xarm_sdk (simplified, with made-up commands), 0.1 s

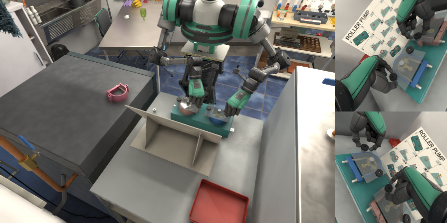R 421 107 127, 0 0 -100, 86 50 0, 16, tips 15 25 124, 15 68 126, 6 43 75, -10 41 66, -21 39 60. L 419 276 126, 1 1 -100, -88 48 0, 16, tips 15 -25 124, 15 -68 126, 6 -43 75, -10 -40 66, -21 -39 59. Base. Camera 1126 275 834, -61 -30 -73, -42 91 -2
right.set_servo_cartesian([420.6, 106.6, 126.6, -180.0, 0.2, 120.3])
right.set_gripper_position(140)
right.move_thumb(14.7, 25.1, 124.3)
right.move_index(14.9, 68.5, 125.6)
right.move_middle(6.3, 43.4, 74.6)
right.move_ring(-10.2, 40.6, 66.3)
right.move_little(-21.4, 39.0, 60.0)
left.set_servo_cartesian([418.9, 276.3, 126.3, -179.8, 0.5, -118.9])
left.set_gripper_position(138)
left.move_thumb(15.1, -25.2, 124.2)
left.move_index(15.2, -68.3, 125.6)
left.move_middle(6.4, -43.4, 74.5)
left.move_ring(-9.7, -40.1, 66.1)
left.move_little(-21.5, -39.2, 59.4)
base.move(0.0, 0.0, 0.0)

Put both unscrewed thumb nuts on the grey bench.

right.set_servo_cartesian([419.3, 108.0, 127.1, -180.0, 0.3, 120.3])
right.set_gripper_position(136)
right.move_thumb(14.3, 25.1, 124.5)
right.move_index(14.7, 68.3, 125.7)
right.move_middle(6.2, 43.4, 74.7)
right.move_ring(-10.2, 40.7, 66.3)
right.move_little(-20.8, 39.7, 59.6)
left.set_servo_cartesian([418.5, 277.6, 126.3, -179.7, 0.4, -118.9])
left.set_gripper_position(134)
left.move_thumb(15.0, -25.2, 124.2)
left.move_index(15.1, -67.7, 125.4)
left.move_middle(6.3, -43.5, 74.6)
left.move_ring(-9.8, -40.2, 66.5)
left.move_little(-21.3, -39.2, 59.4)
base.move(-0.2, 0.1, 0.0)
